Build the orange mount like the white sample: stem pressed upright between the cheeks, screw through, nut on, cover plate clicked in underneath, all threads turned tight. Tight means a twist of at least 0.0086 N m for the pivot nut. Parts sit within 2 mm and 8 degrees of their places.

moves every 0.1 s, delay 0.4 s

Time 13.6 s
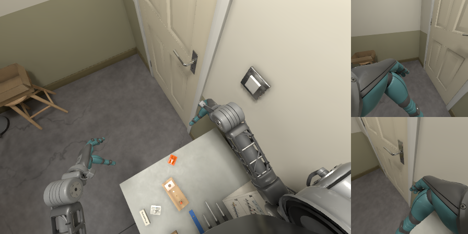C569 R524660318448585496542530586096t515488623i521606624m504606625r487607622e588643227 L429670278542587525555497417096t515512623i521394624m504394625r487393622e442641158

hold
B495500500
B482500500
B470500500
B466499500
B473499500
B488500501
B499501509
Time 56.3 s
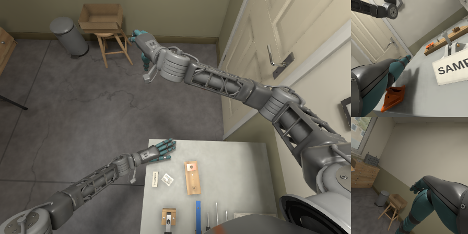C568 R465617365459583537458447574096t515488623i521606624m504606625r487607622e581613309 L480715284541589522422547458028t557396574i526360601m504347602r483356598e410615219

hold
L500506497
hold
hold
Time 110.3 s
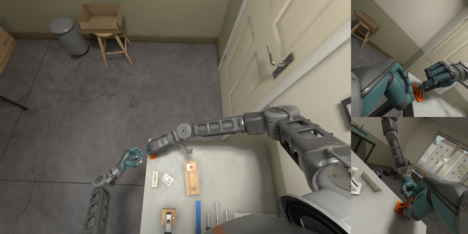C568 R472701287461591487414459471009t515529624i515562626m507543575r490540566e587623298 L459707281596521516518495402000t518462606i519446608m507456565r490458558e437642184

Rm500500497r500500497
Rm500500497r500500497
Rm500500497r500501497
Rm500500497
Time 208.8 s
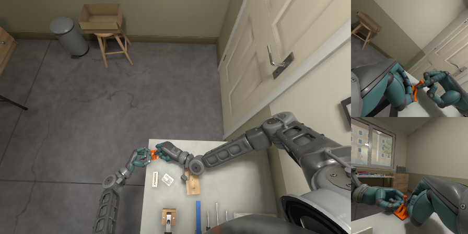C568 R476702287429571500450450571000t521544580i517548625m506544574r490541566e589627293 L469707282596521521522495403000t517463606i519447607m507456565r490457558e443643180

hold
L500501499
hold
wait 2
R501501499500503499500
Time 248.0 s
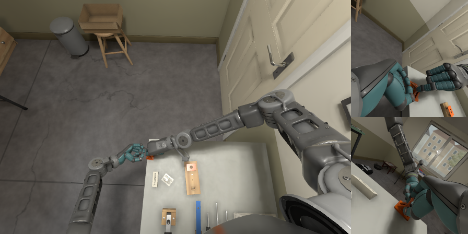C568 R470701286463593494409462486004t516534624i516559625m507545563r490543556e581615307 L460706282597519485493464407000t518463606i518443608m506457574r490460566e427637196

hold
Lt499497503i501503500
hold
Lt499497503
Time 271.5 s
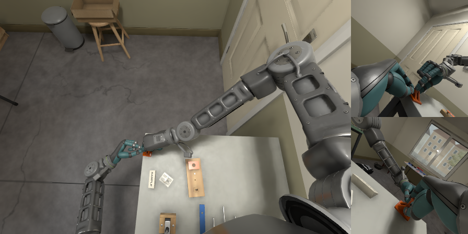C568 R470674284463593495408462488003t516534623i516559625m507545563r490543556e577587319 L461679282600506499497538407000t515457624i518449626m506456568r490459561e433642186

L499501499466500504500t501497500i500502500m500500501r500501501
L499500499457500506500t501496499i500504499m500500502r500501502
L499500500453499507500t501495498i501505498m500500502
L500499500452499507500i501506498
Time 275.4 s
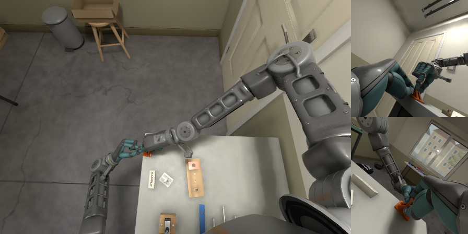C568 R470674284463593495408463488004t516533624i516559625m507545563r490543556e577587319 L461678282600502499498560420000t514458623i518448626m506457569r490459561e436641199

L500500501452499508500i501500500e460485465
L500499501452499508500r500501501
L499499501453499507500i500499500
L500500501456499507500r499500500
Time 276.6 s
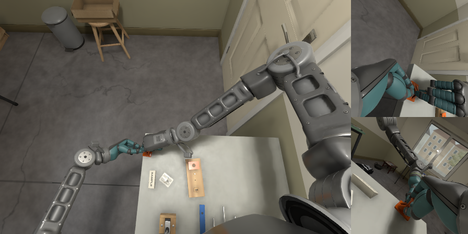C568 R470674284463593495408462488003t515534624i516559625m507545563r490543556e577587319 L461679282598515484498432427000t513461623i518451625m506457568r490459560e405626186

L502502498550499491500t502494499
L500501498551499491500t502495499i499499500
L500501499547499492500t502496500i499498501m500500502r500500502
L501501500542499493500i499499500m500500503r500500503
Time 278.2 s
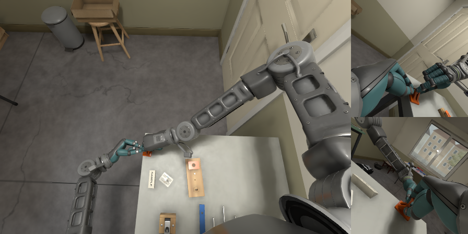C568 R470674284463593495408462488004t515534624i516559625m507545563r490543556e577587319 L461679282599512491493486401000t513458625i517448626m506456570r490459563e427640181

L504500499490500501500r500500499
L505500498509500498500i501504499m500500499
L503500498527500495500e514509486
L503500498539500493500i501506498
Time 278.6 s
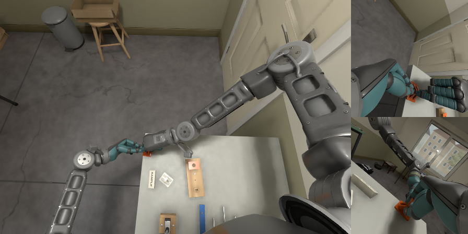C568 R470674284463593495408462488004t515534624i516559625m507545563r490543556e577587319 L461679282598515484498432427000t513458624i517448625m506456569r490459562e412631184

L502500499544500492500
L502501499547500492500i500506498
L502501499549499491500i500504499
L502501499550499491500t503496499i500506498
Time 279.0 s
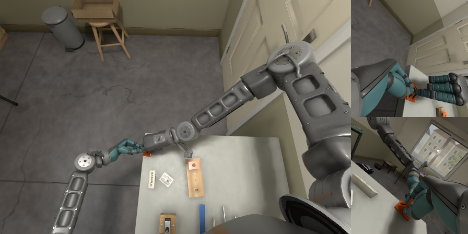C568 R470674284463593495408462488004t515534624i516559625m507545563r490543556e577587319 L461679282598514487495451413000t513457624i518449626m506456568r490459561e414633182

L501501499547499492500
L501501500540499493500t502495499i500508497
L500501500525500495500i500506498
L498501500508500498500
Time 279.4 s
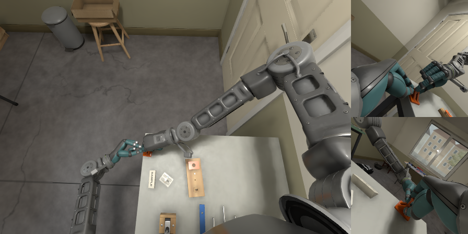C568 R470674284463593495408463488004t515534624i516559625m507545563r490543556e577587319 L461679282600508495493517402000t513458624i518448626m506456568r490459561e429641183

L497501500487500502500t502495499i501506498
L496501499469500505500
L496501499458500507500
L497500500453500508500
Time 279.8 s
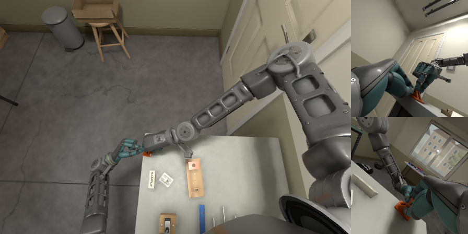C568 R470674284463593495408463488004t515534624i516559625m507545563r490543556e577587319 L461678282600502498497560420000t513457624i516448626m506456568r490459561e437641200

L497500501450499508500
L498501501450499508500
L498502501457499507500
L498502501475499504500i501505498e476487504
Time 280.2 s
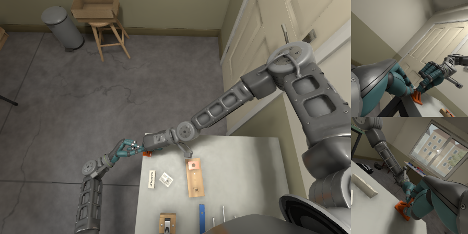C568 R470674284463593495408462488004t515534624i516559625m507545563r490543556e577587319 L459679282599509493493508401000t512458624i517448626m506456568r490459561e430641184

Lt503496498
hold
L500499500500500500500
hold
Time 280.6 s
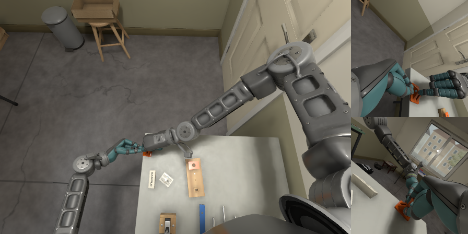C568 R470674284463593495408462488004t515534624i516559625m507545563r490543556e577587319 L459680283598514488495453412000t512458624i517448626m506456568r490459561e418636181

Li501504499
Rt502512496i503485494 Lt502496499
Rt503518494i504479492 Lt502497499
hold
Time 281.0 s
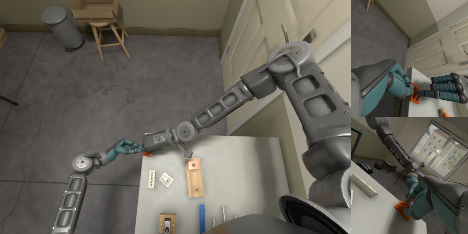C568 R470674284463593495408462488004t515534624i516559625m507545563r490543556e577587319 L458680283598514487496451413000t512458624i517448625m506456568r490459561e415634182

Rt501518494i502478491
Rt501517494
Li501503499
hold
L502500499496500501500
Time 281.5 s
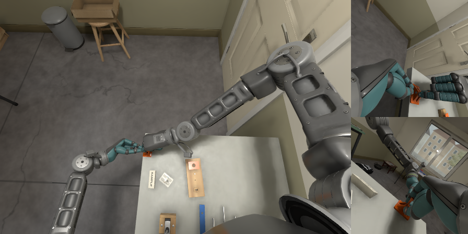C568 R470674284463593495408462488002t516535624i519559626m507545563r490543556e577587319 L458680283598514487496451413000t513458624i518448626m506456568r490459561e415634182

L505498499483498504500
L507496499476497506500t502497499
L507497499484498505500
L507500498496499501500
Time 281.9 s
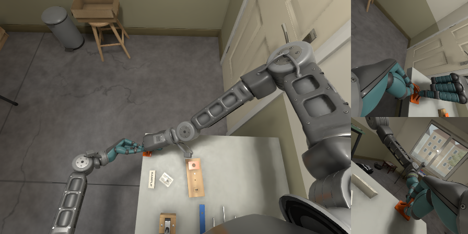C568 R470674284463593495408462488002t515535623i516559625m507545563r490543556e577587319 L458680283598514487496451413000t513458624i518448626m506456568r490459561e415634182

L505500498508500499500
L504500498515500497500t502498499i500503499
Rt504517494 L504501498519500496500
L504501499521500496500
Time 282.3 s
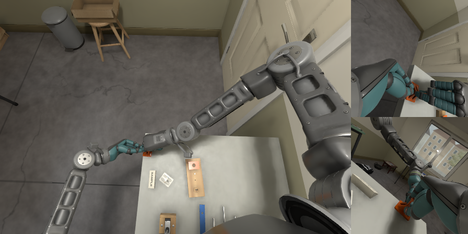C568 R470674284463593495408462488002t515535623i516559625m507545563r490543556e577587319 L461679282598517487502431427000t513458623i518448626m506456568r490459561e410630183

L503501499523500496500
L503500499524500496500
L503501498525500496500i500503499
L502501499525500496500
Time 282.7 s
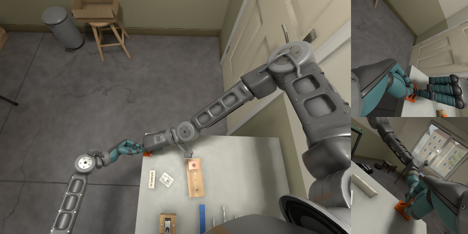C568 R470674284463593495408462488002t515535624i516559625m507545563r490543556e577587319 L461678282598516490500445417000t513457623i518448626m506456568r490459561e413633179

L502501499525500496500
L502501499526500495500
L502501499526499495500t501499499
L502501499527499496500
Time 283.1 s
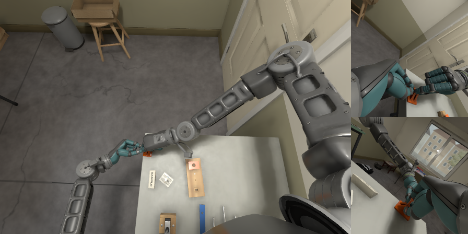C568 R470674284463593495408463488002t516535624i516559625m507545563r490543556e577586319 L461678282599513495498480402000t513457623i518448626m506456568r490459561e425639177

L502501499527500496500
L502501499527500495500
L502502499528500495500t501498500
L501502499525500496500t502497500i500504499
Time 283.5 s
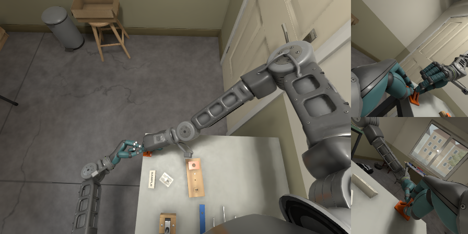C568 R470674284463593495408463488002t516535624i516559625m507545563r490543556e577586319 L461678282600508499498512401000t513458623i518448626m506456568r490459561e432642181

L499501501516500498500t501497500
L497501501502500500500t501497500i500505498
L496501500483500503500t501496500i500505498
L497500499469500505500e488503455
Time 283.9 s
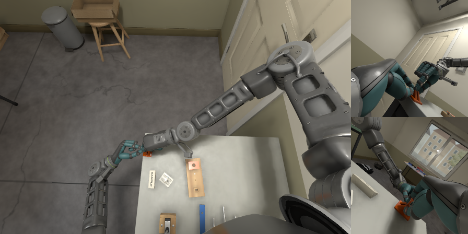C568 R470674284463593495408463488002t516535624i516559625m507545563r490543556e577586319 L461678282600502501500549413000t514458622i518448626m506456568r490459561e438643193

L499500498460499506500t502495499i500505498
L500499500455499507500i500506498e467490458
L500499501453499507500
L500499501454500507500
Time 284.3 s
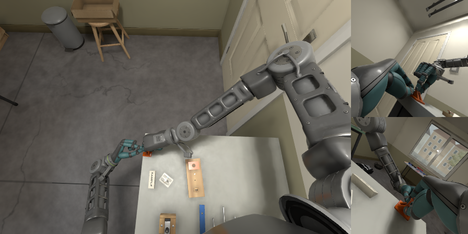C568 R470674284463593495408462488002t516535623i516559625m507545563r490543556e577587319 L460678282600502500499552414000t513458623i518448626m506456568r490459561e437643195

L501499501455500507500
L501499501460499507500t502496499i501505498e461475511
L501500500466499506500
L503501500477499503500
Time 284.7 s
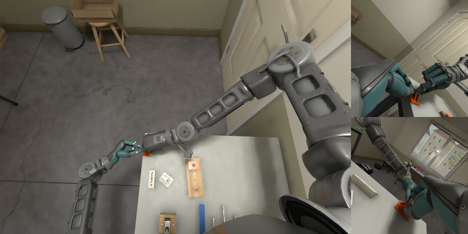C568 R470674284463593495408462488002t516535623i516559625m507545563r490543556e577587319 L460679282599513495497482402000t513457624i517447626m506456568r490459561e420637178

L506500500490500501500t502497499i501505499
L505500498503500499500i501504499
L504501498512500498500
L504501498517500497500
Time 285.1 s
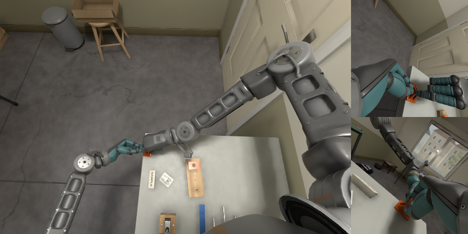C568 R470674284463593495408462488002t516535623i516559625m507545563r490543556e577587319 L460679282598517488501437422000t513458624i517447626m506456568r490459561e409630182

L504500499520500496500t502500500i500501500m500500501
L503500498522500496500i500499500m500500502r500500502
Rt501516495 L503500498524500496500t502497498i500502499m500500503r500500503
L503501499524500495500i501503499m500500501r500500501
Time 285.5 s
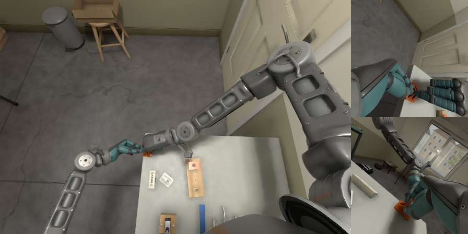C568 R470674284463593495408463488002t516535623i516559625m507545563r490543556e577587319 L461679282598517488502437423000t512458624i518449626m506456568r490459561e409630182

L503501499525500495500t502498499i501501499m500500499r500500499
L502501499525500496500t502497499
L502501498526499496500m500500498r500500499
L502501499526499495500
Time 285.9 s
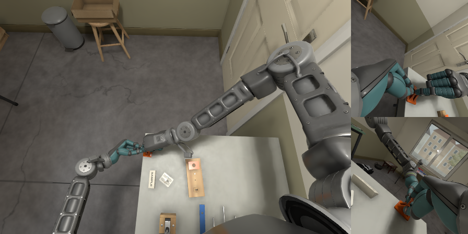C568 R470674284463593495408463488002t517535623i516559625m507545563r490543556e577587319 L461679282599515493499463407000t513458623i518449626m506457570r490459563e416634178

L502501499527500495500t501498499r500500499
L502501499527500495500
L502501499527500495500
L502502499528500495500t502497499e510500531
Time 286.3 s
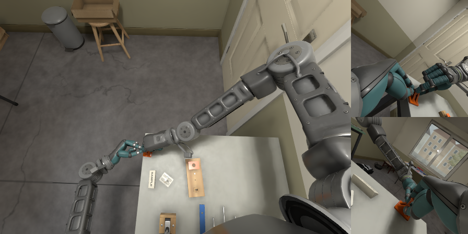C568 R470674284463593495408463488002t517535624i516559625m507545563r490543556e577586319 L461679282599511497497498400000t513459623i519450625m506456569r490459562e426640178

L502502499528499495500t502496499i500501499
L502502499520499497500t501496500i499502499
Lt500495500
Lt501495500i500503499
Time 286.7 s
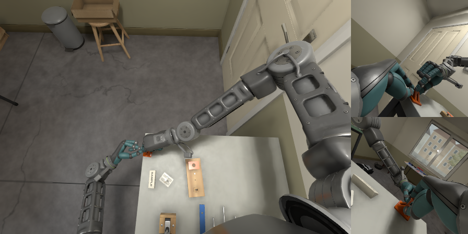C568 R470674284463593495408463488002t517535624i516559625m507545563r490543556e577586319 L462678282600505500498536407000t513459623i519450625m506456568r490459561e435643187

Lt501496500i500502499
L502502499501500499500t501497500m500500501r500500501
Lt501498500i499502499m500500502r500500502
Lt501499500m500500503r500500503
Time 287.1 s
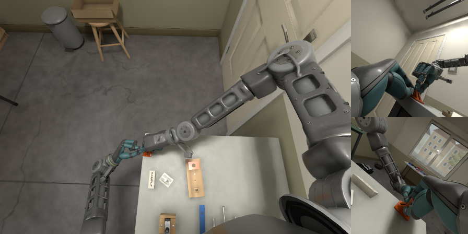C568 R470673284463593495408463488002t517535624i516559625m507545563r490543556e577586319 L461678282600500501501560420000t514459623i518449625m506456568r490459561e437642198

Li500501500m500500503r500500503
L503501499500499500500m500500503
Lt501497499i501504499m500500501
Rt500517494 Lm500500499r500500499
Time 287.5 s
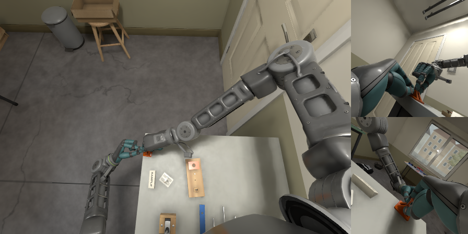C568 R470673284463593495408463488002t517534624i516559625m507545563r490543556e577586319 L461678282600500500501560420000t514458624i518449626m506457569r490459562e437641199

Lm500500497r500500498
Lt501498499r500500497
Lm500500498
Lm500500498
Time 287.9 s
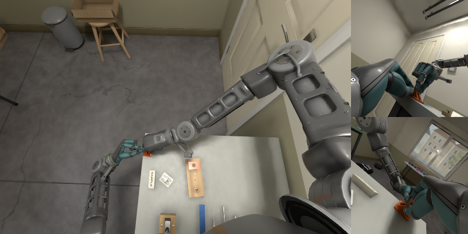C568 R470673284463593495408463488002t516534624i516559625m507545563r490543556e577586319 L461678282600500501501560420000t513457624i517447626m506457573r490459565e437642198

hold
L500501500t501498499r500499499
L497501500
L496501500489500501500i501504499
L496500500474500504500t501498499
L497500499463499506500e480499452
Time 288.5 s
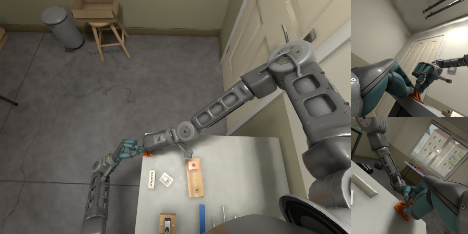C568 R470673284463593495408463488002t516535624i516559625m507545563r490543556e577586319 L462678282600500501501560420000t513457623i518447626m506457568r490459561e437642198

L499499499457499507500i500503499
L500499501454500507500e457482467
L500499501454500507500
L499499501454499507500
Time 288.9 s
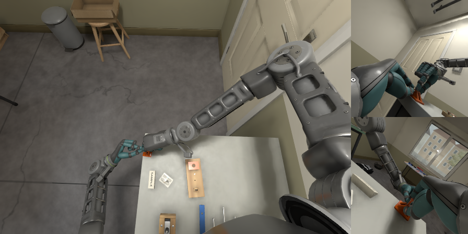C568 R470673284463593495408463488002t516535624i516559625m507545563r490543556e577586319 L460678282600503500499545411000t513458623i518448626m506457568r490458561e434642192

L501499501457499507500i500501499
L501500501463499506500
L502500500472500505500t501497498
L504500499485500503500t501498499i500499500
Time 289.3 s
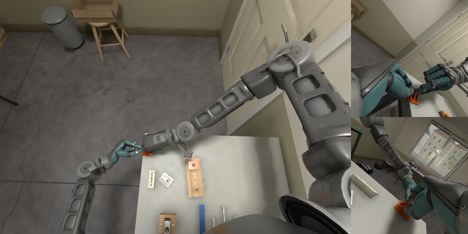C568 R470673284463593495408462488002t516535624i516559625m507545563r490543556e577586319 L460678282599513493497473404000t513459623i518449626m506457568r490458561e413633179

L505500499498500500500i500499500m500500501r500501501
L504501499508500498500t502496499i501503499
L503500499515500497500t502496500i500500499
L503500498520500496500m500500499r500500499
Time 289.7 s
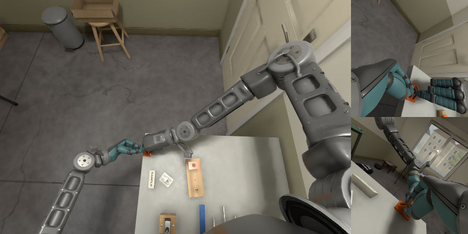C568 R470673284463593495408462488002t516535624i516559625m507545563r490543556e577586319 L461678282598517487502434425000t513460623i518450625m506457568r490458561e405626184

L503500498522500496500t502495500i499500500
L503501498523500496500t502497500i499499500m500499500r500499500
L503501499524500496500i499499500m500500502r500500502
L504501499524500495500t503500500i499498500m500500503r500501503
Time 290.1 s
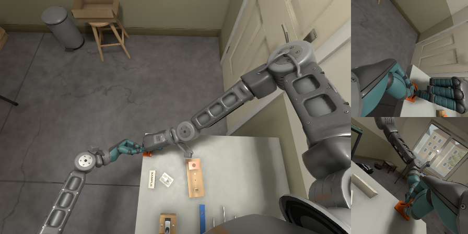C568 R470673284463593495408463488002t516535624i516559625m507545563r490543556e577586319 L461678282598517488501439420000t513459623i519452625m506457569r490459561e406627182

L503501499525500495500m500500504r500501503
L503501498526499495500t504494499i501505498m500500501r500500501
L503501498526499495500m500500499r500499499e525512508
L503501499526500495500t503497500i499498500
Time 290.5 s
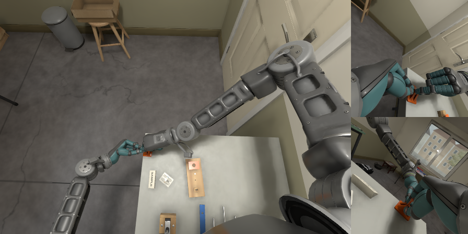C568 R470673284463593495408463488002t516535624i516559625m507545563r490543556e577586319 L461678282599515493498468405000t512458624i518451625m506456569r490459561e414633178

L502501500527500496500t503498500m500500501r500500501
L503501499527499495500m500500502
L503502499527499495500m500500502r500501502
L503503499528500495500m500500502
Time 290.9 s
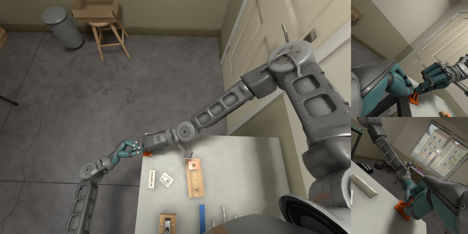C568 R470673284463593495408463488002t515535623i516559625m507545563r490543556e577586319 L461678282599510498498504400000t512459624i518454624m506456571r490459563e425639179

L502503500524500496500r500500501
L500503500515500498500r500500501
L498503500500500500500i500499500
L497502500481499503500
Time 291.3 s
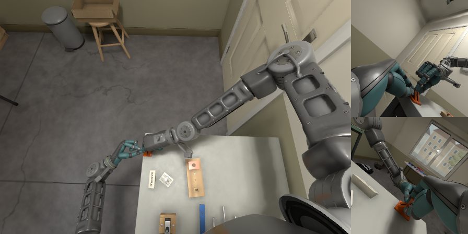C568 R470674284463593495408463488002t515535623i516559625m507545563r490543556e577586319 L461678282600504501499541409000t513460625i517451625m506456573r490459564e433642189

L497501499467499505500e482501454
Rt502515495i504478490 L497501499460500507500
L497501500454501508500
L497501501451501508500t502498499
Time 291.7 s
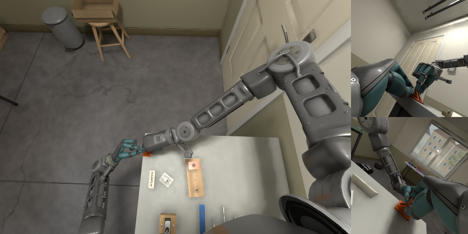C568 R470674284463593495408463488002t515535623i516559625m507545563r490543556e577587319 L461678282600501500500556417000t514460625i517450625m506456574r490460566e434642194

L497502501451501507500
L497502501458501506500
L497501501476500504500i500498501
L499501500
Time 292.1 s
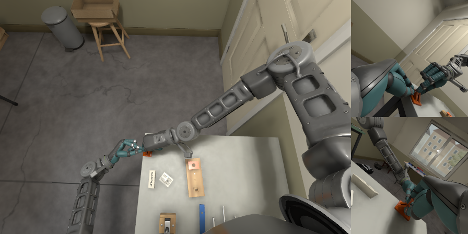C568 R470674284463593495408462488002t515535623i516559625m507545563r490543556e577587319 L460679282599510496495506400000t512460625i517450625m506456574r490460566e424639182

hold
Lt503494498i500503499m500500499r500500499
Lt503493498m500500497r500500498
Lr500500497
